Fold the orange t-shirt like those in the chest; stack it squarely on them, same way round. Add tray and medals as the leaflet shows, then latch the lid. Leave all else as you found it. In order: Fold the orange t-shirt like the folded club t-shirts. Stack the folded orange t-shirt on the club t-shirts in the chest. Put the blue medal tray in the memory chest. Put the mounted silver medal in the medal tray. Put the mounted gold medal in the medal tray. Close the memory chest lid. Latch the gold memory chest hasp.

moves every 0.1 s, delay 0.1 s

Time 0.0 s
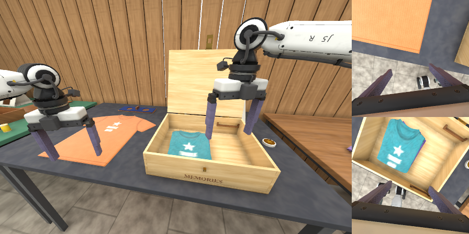C525 R544555332500600500598500518128e601500285 L414576329500600500598500518128e386519260 E490526

hold
E510502
E535509
E569517
E598524
E612527
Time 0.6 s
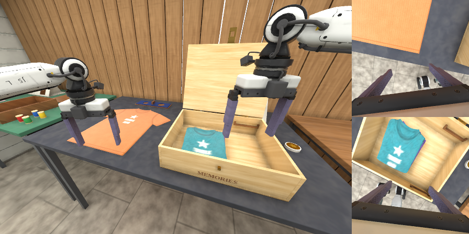C528 R561554323500600500600500500128e609499266 L434575344500600500600500500128e394518281 E500528

E608526
E584520
E550512
hold
hold
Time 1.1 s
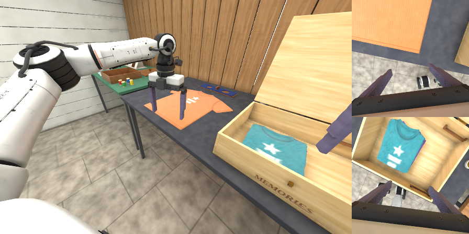C534 R598551286500600500589500454128e614497214 L493572362500600500589500454128e429516324 E527535

hold
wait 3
R500499500 L500499500
R500495500e500495500 L500495500e500495500
R500487500e500487500 L500487500e500487500
R500480500e500481500 L500479500e500480500
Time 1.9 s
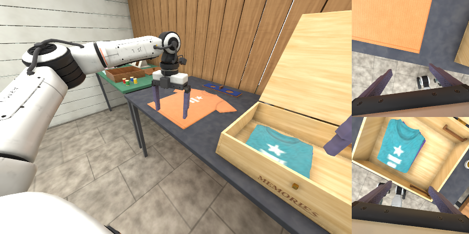C535 R598551284500600500588500453128e614496212 L495572363500600500588500453128e431515325 E528535

R500475500e499478500 L500475500e501477500
R500476500e499478500 L500476500e501478500
R500478500e499479500 L500478500e500479500
R500480500e500480500 L500480500e500480500
R500480500e500480500 L500481500e500480500
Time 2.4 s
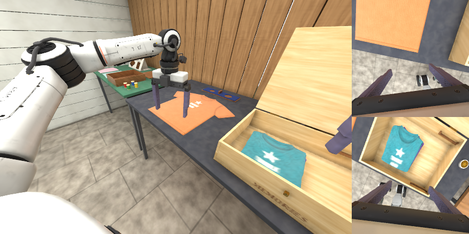C535 R598549284500600500588500453128e614496212 L495571363500600500588500453128e431515325 E528535

R500480500e500480500 L500481500e500481500
R500481500e500481500 L500481500e500481500
R500484500e501482500 L500483500e500482500
R500489500e502484499 L500489500e499485501
hold
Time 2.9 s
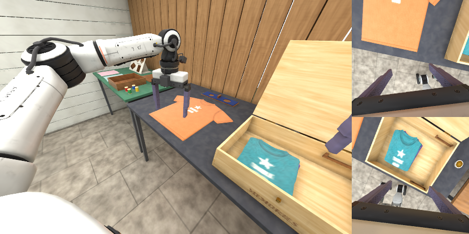C535 R598550284500600500588500453128e614496212 L495571363500600500588500453128e431515325 E528535

hold
hold
R500499500
hold
B500500501
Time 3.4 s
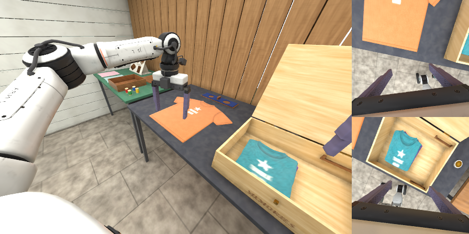C535 R598551284500600500588500453128e614497212 L495573363500600500588500453128e431516325 E528535

B501500507
B503500515
B504500525
B505500534
R499500501 L499500500 B507500542
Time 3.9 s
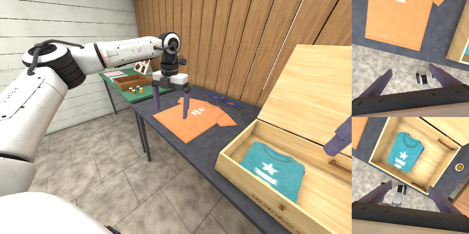C535 R598551284500600500588500453128e614497212 L495573363500600500588500453128e431516325 E528535

B508500549
L499500501 B509501556
B510501562
B511501568
B512501572
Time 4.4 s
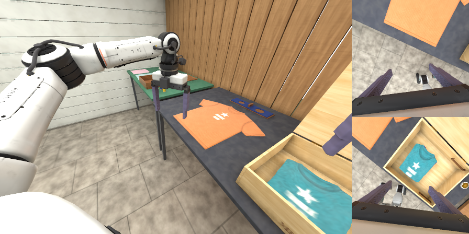C535 R598551284500600500588500453128e614496212 L495572363500600500588500453128e430516325 E528535

B513501576
R499500501 L499500500 B513501578
B513501580
B513501580
B512501580
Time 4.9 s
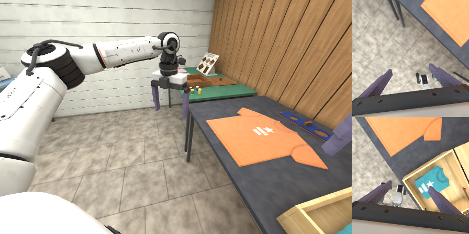C535 R598551285500600500588500453128e614496212 L494572363500600500588500453128e430516325 E528535

B512501578
B512500575
B512500571
B511501566
B510501561
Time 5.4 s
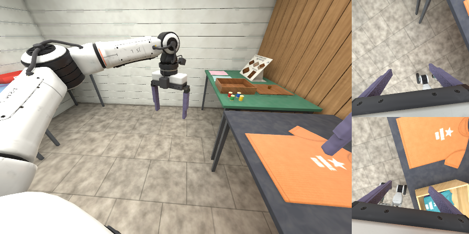C535 R598551285500600500588500453128e614496212 L495572363500600500588500453128e430516325 E528535

R500499499 L500500500 B509501555
B508500548
L501500499 B506500539
B505500531
B504500523
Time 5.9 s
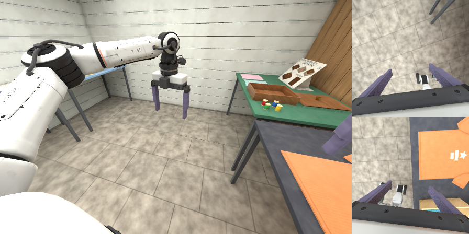C535 R598551284500600500588500453128e614496212 L495573363500600500588500453128e430516325 E528535

L501500500 B502500514
R501500499 L502500500 B501500505
B506500500
B515500499
B525500500
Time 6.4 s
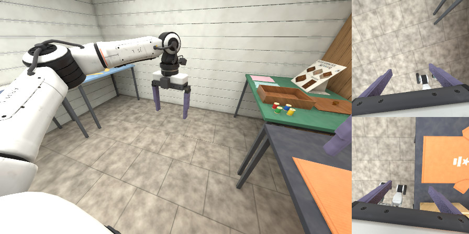C535 R598551284500600500588500453128e614497212 L495572363500600500588500453128e431516326 E528535

B534500501
R501501501 B542500501
B550500500
B556500500
B561500501
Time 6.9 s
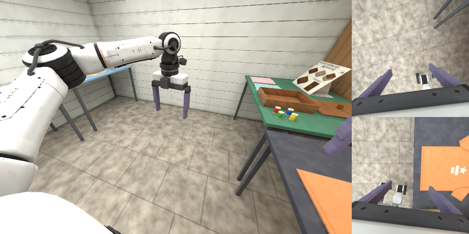C535 R599551284500600500588500453128e614497212 L495572363500600500588500453128e431516326 E528535

B564500501
B566500500
B567500500
B567500501
B564500501
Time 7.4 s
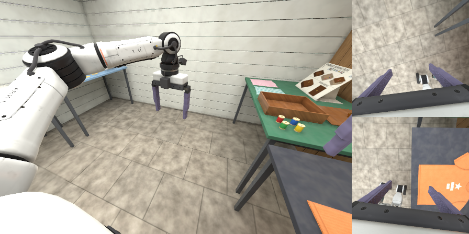C535 R599551284500600500588500453128e614497212 L495573363500600500588500453128e431516325 E528535

B560500500
B556500500
B550500500
B542500501
B534500501
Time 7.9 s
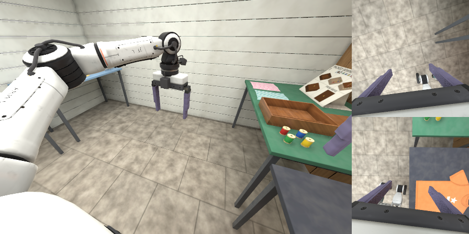C535 R598551284500600500588500453128e614497212 L495573362500600500588500453128e431516325 E528535

B525500500
B515500500
B506500500
B501500497
B500500491
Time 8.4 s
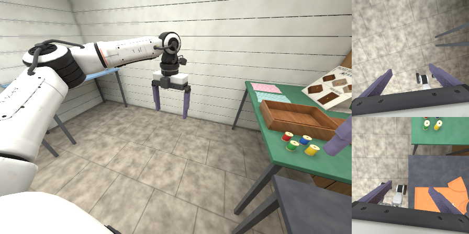C535 R599551284500600500588500453128e614497212 L495573362500600500588500453128e431516325 E528535

B502500485
B503500479
B504500473
R500500499 B504500468
L501500500 B505500462
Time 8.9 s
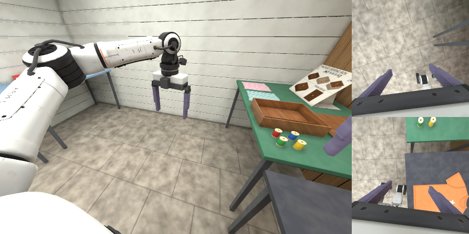C535 R599551284500600500588500453128e614497212 L495573363500600500588500453128e431516325 E528535

B505500457
R501500500 L501500500 B506500451
B506500447
B506500442
R500500499 B507499438
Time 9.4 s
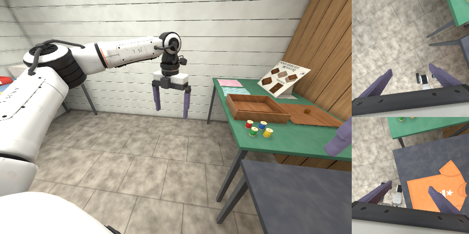C535 R599551284500600500588500453128e614497212 L496573363500600500588500453128e431516325 E528535

B508499434
L501500500 B508499430
B508500427
B509500424
B509499422
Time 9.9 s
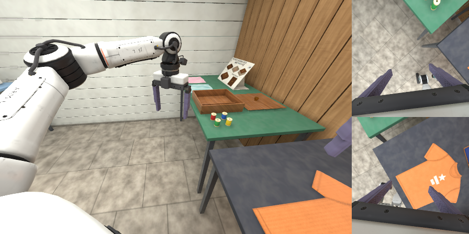C535 R599551284500600500588500453128e614497211 L496573363500600500588500453128e431516326 E528535

L501500500 B509499420
B509499418
B510499416
B510499416
R501500500 B510500416
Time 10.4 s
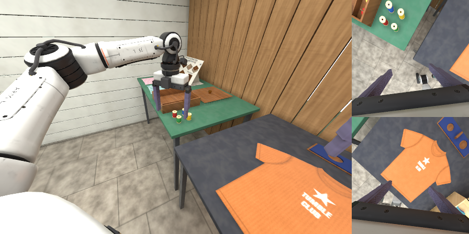C535 R599551284500600500588500453128e615497211 L496572363500600500588500453128e431516326 E528535

B509500416
B509499417
B510499418
B510499419
B509500421
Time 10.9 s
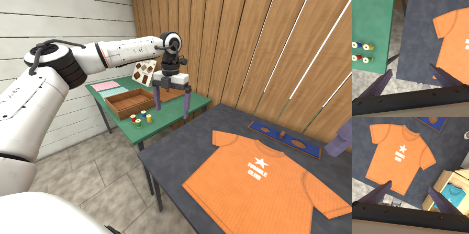C535 R599551284500600500588500453128e614497211 L496572363500600500588500453128e431516326 E528535

B508500424
B508499427
B508499430
B508500433
R499500500 L499500500 B508500437
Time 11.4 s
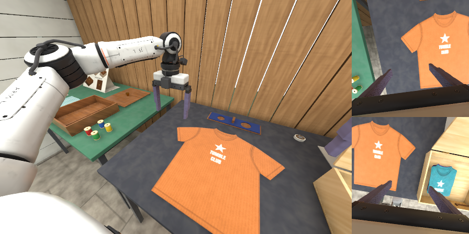C535 R599551284500600500588500453128e614497211 L496572362500600500588500453128e431516326 E528535

B507499441
B506499446
B505500451
B505500456
B505500461
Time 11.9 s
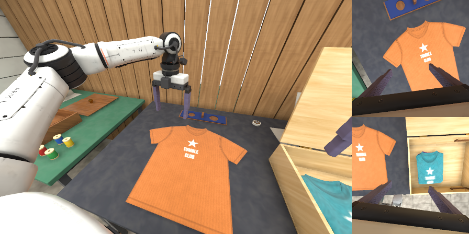C535 R599551284500600500588500453128e614497212 L496572363500600500588500453128e431516326 E528535

R500500501 B504500467
L499500500 B503500472
B502500478
B502500484
R499500501 L499500500 B501500490
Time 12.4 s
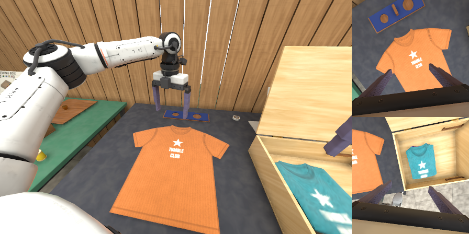C535 R599551284500600500588500453128e614497212 L495573363500600500588500453128e431516326 E528535

hold
hold
hold
hold
hold
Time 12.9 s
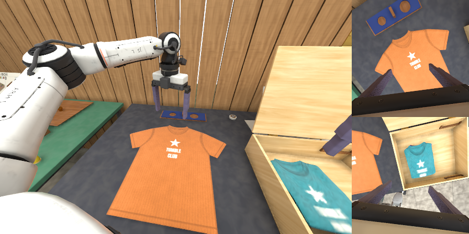C535 R598551284500600500588500453128e614497212 L495572362500600500588500453128e431516325 E528535

E495508
E484527
E471547
E468553
E476539
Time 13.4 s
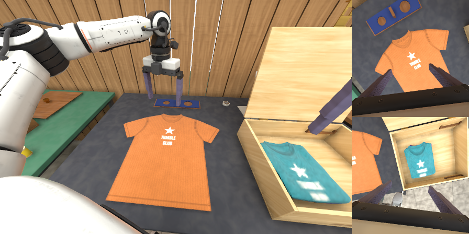C542 R594549293500600500592500460128e615494222 L485570363500600500592500460128e424513321 E524542

hold
hold
hold
hold
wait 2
R492500498500503500494 L509501501501501500494
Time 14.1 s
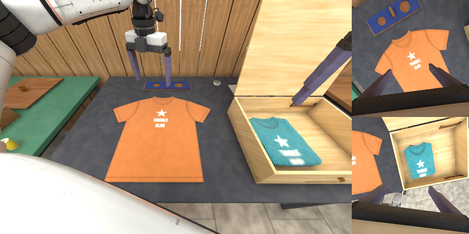C548 R590547299500600500594500465128e615492230 L477568363500600500594500466128e418511317 E520548

R482501496500506500483 L520503502501502499483
R473503495500510500500 L531506504501502499500
R466505494500513500485 L538508505502503499472
R463507493500514500500e489489504 L542509505503504499500
R462510492500515500489e488488504 L542510505503504498483
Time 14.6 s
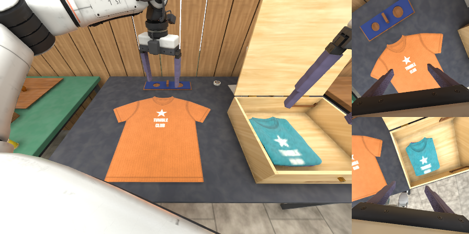C548 R579548297500600500588500452101e613490231 L489570364501600502593500462107e428512320 E520548

R463512492500515501500e488489506 L541511505504504498500
R464514492500515501490e487490507 L541513505504504498490
R465516492500516501500 L539513505503504498500
R466518493500516501492 L536514505503504498492
R468519494500516501500 L534514505504504498500
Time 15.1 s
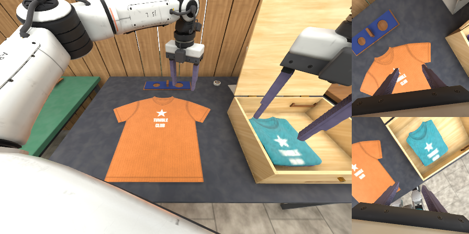C548 R559555293501600500570500429080e605483235 L512577367504600507589500455080e446515323 E520548

R470520494500516501493 L531516505504504498493
R472521494500516501500e481491511 L528516505503504498500
R474523495500516501495 L525516504503504498494
R476524495500516500500 L522517504503504498500
R478525495500516500494 L520519504503503499495
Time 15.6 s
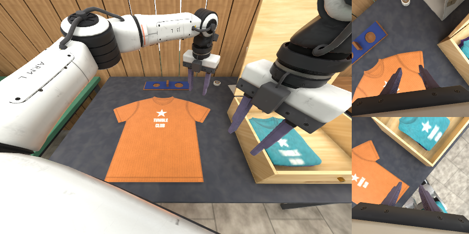C548 R542567290500600500545500411060e595479241 L529586369508599512586499448059e459520322 E520548

R479530495500514501500 L518521504502502499500
R479535496500512501496e478500516 L517522504501501499496
R481537496500511501500e475501518 L516523504
R484538496500510500500 L514522503501500500497
R487540496501509500500 L512522503
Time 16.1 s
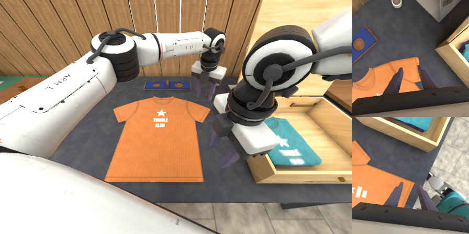C548 R531584288500600499521499402050e583478251 L538597371510599514584500446050e470528320 E520548

R488541498501509501496 L509523503
R489541498500508501500 L506523503
R491539498500508501500 L505522502
R494532498501507500500e475509513 L503518501
R497523499501505500500e480506508 L502512502
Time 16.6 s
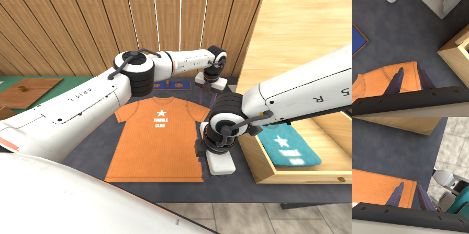C548 R524607286500600499504499400046e569484263 L543610373509599514584500445047e478536317 E520548

R498512500e490503505 L501506501
hold
hold
hold
R500501500 L499502500
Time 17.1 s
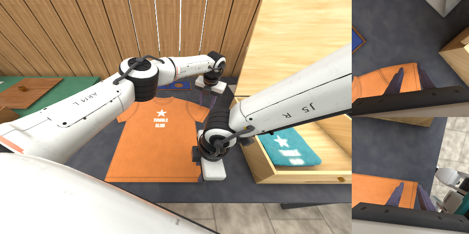C548 R523613286500600500499500400046e564486265 L544613373509598515584500445047e479538316 E520548

R500504501 L499504500
R500507501 L499506501
R500509501 L499508502
R500509501 L499509501
R500508502e501508506 L498508501
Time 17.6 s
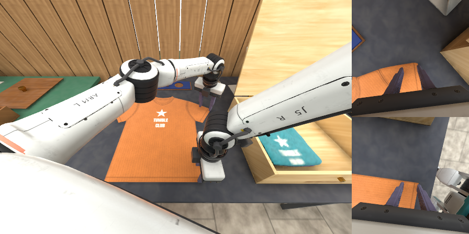C548 R523616286500600500499500400046e563488267 L543616373509598515584500445047e479539316 E520548

R500507502e505509506 L498506501
R500505501e504507504 L499505501
R500503500 L500503500500500500497
L500502500500500500508
hold
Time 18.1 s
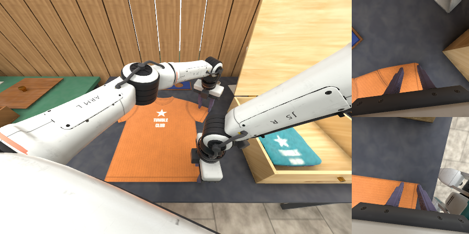C548 R523619287500600500499500400046e564491269 L543618374510598515584500445047e479541316 E520548

hold
hold
hold
hold
R501502500500500500490 L499502500500500500492
R501502500500500500490
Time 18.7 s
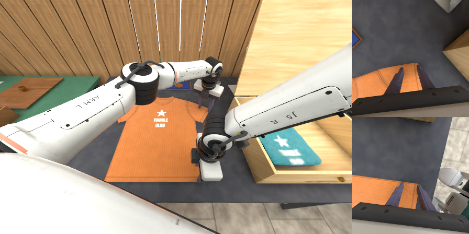C548 R523619287500600500499500400046e564491269 L543618374510598515584500445045e479541316 E520548

R500502500500500500490
R500502500500500500503
hold
hold
R501502501500500500496 L500502501499500500494
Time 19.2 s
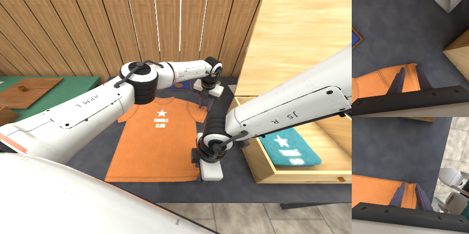C548 R523619287500600500499500400036e564491269 L542618374510598515584500445037e478541317 E520548

R501502502 L499502501
R500502503500500499490 L498502501500500501494
R500502504500500499490 L496502502
R500502504500500500490 L496502502500500500494
R501503504500500500490 L496502503
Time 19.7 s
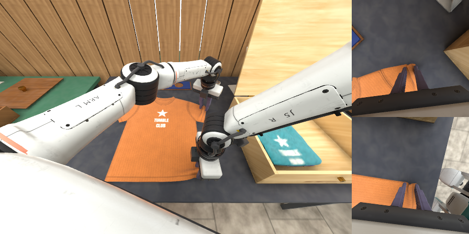C548 R523619288500600500499500400029e564491270 L541618375509598515584500445019e479541316 E520548

R501502504500500500490 L497502502500500500494
R501502504500500500490 L497502502
R500502504500500500490 L497502502500500500493
R500502504 L497502503500500500493
R500502504501500499495 L497502503
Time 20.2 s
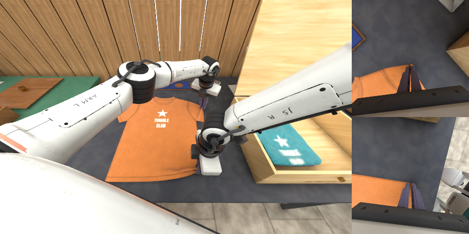C548 R523619290500600499499499400009e566492270 L540618376510598515584500445005e477541317 E520548

R501502505501500499495 L496502502
R501502505500500500500 L496502502
R500503504 L497502502
L498502502
R500502501500500500490
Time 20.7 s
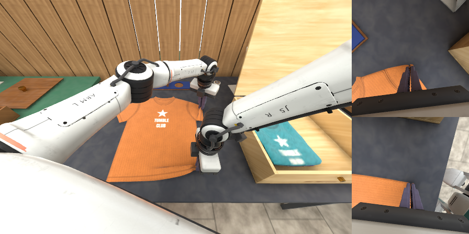C548 R523619292500600500499500400004e566493271 L538618377510598515584500445005e475541318 E520548

hold
hold
hold
R500497501 L500495500
R499490500 L499488499
R498481500 L498478499
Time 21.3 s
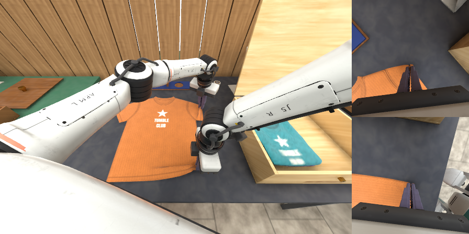C548 R523617292500600500499500400003e566493270 L538617376510598515584500445005e475540318 E520548

R498475500 L497471499
R498473499 L497468499
R499474499500499500500 L497469498500499500500
R499475500501499500500 L497469499501499500500
R499475500 L497469499
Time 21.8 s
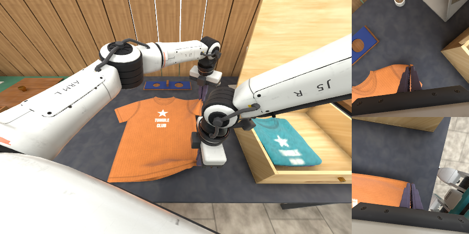C548 R522604292500600501500501400003e571487265 L536601376510598516584500446005e470531320 E520548

R499475500501500499500 L497469499501499500500
R499475500501500499500e503487487 L497469499
R499475500501499500500e504488487 L497469499501499499500
R499476500501499500500 L497469500
R499476500501500500500 L497469500501500500500
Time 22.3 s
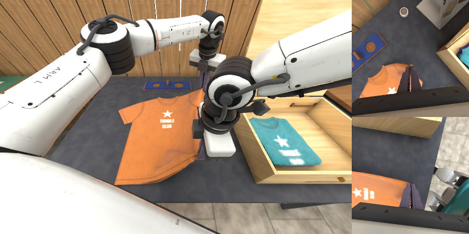C548 R522590292500600503501503400003e574480258 L535583376510598518585501447005e467522320 E520548

R499476501502500500500 L498469500502499500500
R499476500 L498469499
R500476500501499500500 L497469499501499500500
R500477500501499500500 L497469499501500500500
R499477501501499500500 L497469499501500500500
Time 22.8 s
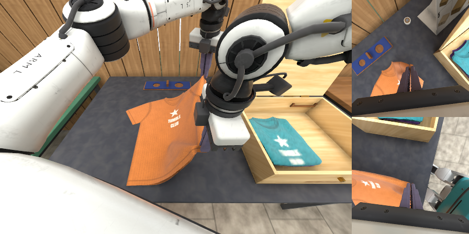C548 R521576292500600506502506400003e577476251 L533566375510597521586502449005e466514318 E520548

R499478501501499500500e501493489 L497468500502499499500
R500478500501500500500e501493488 L497470501
R500482500501500500500 L498476500501499500500
R500488500501500500500 L499483500
R500494500 L500491500
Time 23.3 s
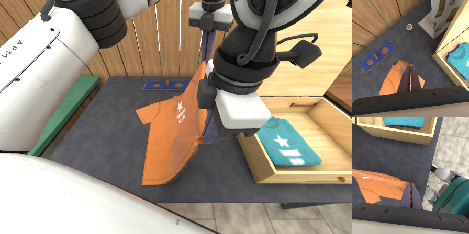C548 R521565292500600508503508400003e579473246 L532551375511597523586502450005e467506315 E520548

hold
L500500500
hold
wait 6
B500500507
B500500522
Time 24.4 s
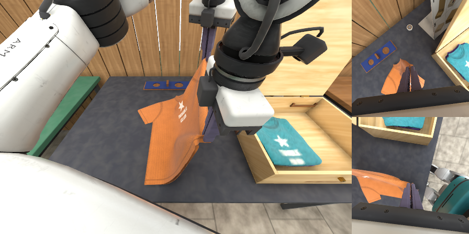C548 R521564292500600508502508400003e579473245 L532549375511597523586502450005e468506315 E520548

B500500538
R499500501 L498500501 B500500552
R499500501500499500500 L498500501 B500500561
B500500565
B500500563
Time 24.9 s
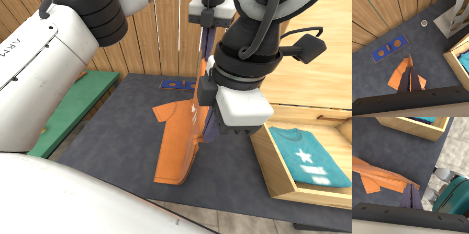C548 R521564292500600508503508400003e579473245 L531549375511597523586502450005e468506315 E520548

B500500555
B500500544
B500500529
L501500499
R501500499 L502500499
